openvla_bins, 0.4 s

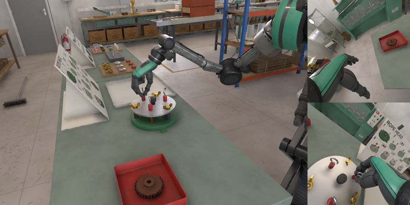R -42 -40 887, 4 89 45, -97 13 -18, 2, tips 15 41 123, 23 57 125, 6 58 125, -10 41 60, -21 40 54. L 293 12 387, 6 89 46, 77 -33 54, 96, tips 15 12 123, 21 -106 124, 4 -106 125, -13 -107 122, -28 -104 102. Camera 468, -6 -89 -46

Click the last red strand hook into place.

127 115 121 128 128 128 77 128 114 129 129 136 129 128 136 129 128 127 130 128 127 130 128 128 128 128 128 128 255 128 128 128 128 128 128 128 128 128 128 128 128 128 128 128
